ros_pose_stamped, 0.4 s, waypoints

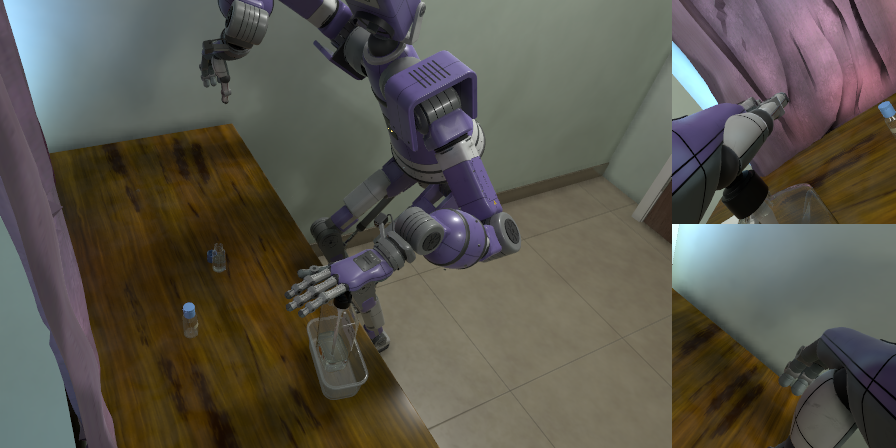R 487 -74 302, 0 0 -100, 14 -99 0, 63, tips 15 8 124, 21 86 126, 4 86 126, -13 86 122. L 471 475 159, 46 7 -88, -88 -11 -47, 30, tips 56 -104 75, 27 -143 96, 4 -154 102, -17 -144 97. Camera 836 1012 958, -41 -61 -67, -88 46 12
right_pose: {position: {x: 0.4868, y: -0.0743, z: 0.3017}, orientation: {x: -0.998, y: -0.068, z: -0.002, w: 0.001}}
right_gripper: {position: 0.0626}
right_thumb: {thumb_x: 0.0146, thumb_y: 0.0081, thumb_z: 0.1239}
right_index: {index_x: 0.0213, index_y: 0.0858, index_z: 0.1256}
right_middle: {middle_x: 0.0038, middle_y: 0.0856, middle_z: 0.1255}
right_ring: {ring_x: -0.0126, ring_y: 0.0859, ring_z: 0.1218}
left_pose: {position: {x: 0.4706, y: 0.4754, z: 0.1594}, orientation: {x: -0.730, y: 0.639, z: -0.156, w: 0.185}}
left_gripper: {position: 0.0296}
left_thumb: {thumb_x: 0.0557, thumb_y: -0.1038, thumb_z: 0.0745}
left_index: {index_x: 0.0267, index_y: -0.1434, index_z: 0.0963}
left_middle: {middle_x: 0.0040, middle_y: -0.1535, middle_z: 0.1022}
left_ring: {ring_x: -0.0173, ring_y: -0.1444, ring_z: 0.0974}

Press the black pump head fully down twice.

right_pose: {position: {x: 0.4874, y: -0.0739, z: 0.3016}, orientation: {x: -0.998, y: -0.068, z: -0.002, w: 0.000}}
right_gripper: {position: 0.0620}
right_thumb: {thumb_x: 0.0147, thumb_y: 0.0082, thumb_z: 0.1239}
right_index: {index_x: 0.0210, index_y: 0.0866, index_z: 0.1251}
right_middle: {middle_x: 0.0041, middle_y: 0.0856, middle_z: 0.1253}
right_ring: {ring_x: -0.0125, ring_y: 0.0857, ring_z: 0.1218}
left_pose: {position: {x: 0.4704, y: 0.4754, z: 0.1463}, orientation: {x: -0.731, y: 0.638, z: -0.159, w: 0.182}}
left_gripper: {position: 0.0301}
left_thumb: {thumb_x: 0.0557, thumb_y: -0.1034, thumb_z: 0.0749}
left_index: {index_x: 0.0267, index_y: -0.1438, index_z: 0.0959}
left_middle: {middle_x: 0.0039, middle_y: -0.1536, middle_z: 0.1020}
left_ring: {ring_x: -0.0174, ring_y: -0.1445, ring_z: 0.0973}
